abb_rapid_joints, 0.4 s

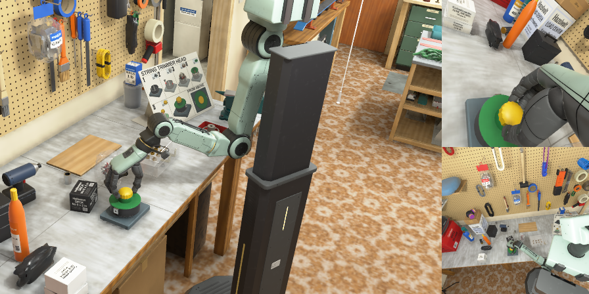R joints -84 3 116 -4 -83 6, 126 498 105, -1 0 -100, 22 98 0, 41, tips 19 26 149, 31 86 150, 8 85 150, -13 50 69. Torso joints 840. Base. Camera -1136 1157 1128, 66 -56 -50, -60 -80 10
MoveAbsJ [-83.9,3.0,116.4,-3.7,-82.6,6.0], vmax, fine, tool0;
g_MoveTo 40.6;
Set_thumb [18.8,26.0,148.6];
Set_index [31.4,86.0,150.2];
Set_middle [7.7,85.5,149.6];
Set_ring [-13.5,50.1,68.7];
Set_torso [840.1];
Set_base [0.0,0.0,0.0];

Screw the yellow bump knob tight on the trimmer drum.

MoveAbsJ [-93.8,6.3,112.5,-26.9,-92.2,41.5], vmax, fine, tool0;
g_MoveTo 25.5;
Set_thumb [21.5,33.0,147.8];
Set_index [30.4,81.1,149.1];
Set_middle [7.7,83.2,148.5];
Set_ring [-13.5,51.6,67.3];
